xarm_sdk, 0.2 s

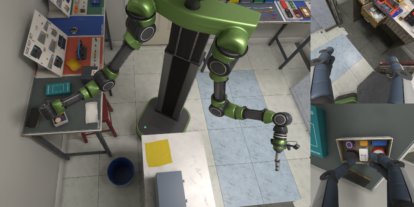R 552 -605 83, -10 -19 -98, 54 81 -21, 31, tips 0 -24 145, 12 24 147, -12 24 146. L 253 738 247, 20 61 -77, 97 -23 7, 126, tips 0 75 145, 12 -74 147, -12 -74 147. Base. Camera 814 162 1332, -44 -15 -89, -44 90 6
right.set_servo_cartesian([552.1, -605.1, 82.9, -167.8, 1.1, 146.7])
right.set_gripper_position(208)
right.move_thumb(0.0, -24.3, 145.4)
right.move_index(11.5, 23.5, 146.5)
right.move_middle(-11.5, 23.7, 146.2)
left.set_servo_cartesian([252.8, 737.8, 247.3, 174.7, -39.7, 80.2])
left.set_gripper_position(850)
left.move_thumb(0.0, 75.2, 145.4)
left.move_index(11.5, -74.1, 146.5)
left.move_middle(-11.5, -74.1, 146.5)
base.move(0.0, 0.0, 0.0)

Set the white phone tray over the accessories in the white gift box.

right.set_servo_cartesian([531.3, -561.7, 100.2, -170.5, 8.2, 154.5])
right.set_gripper_position(206)
right.move_thumb(0.0, -24.3, 145.3)
right.move_index(11.5, 23.2, 146.4)
right.move_middle(-11.5, 23.8, 146.1)
left.set_servo_cartesian([252.4, 738.0, 247.2, 174.8, -39.6, 80.2])
base.move(0.1, 0.1, 0.0)
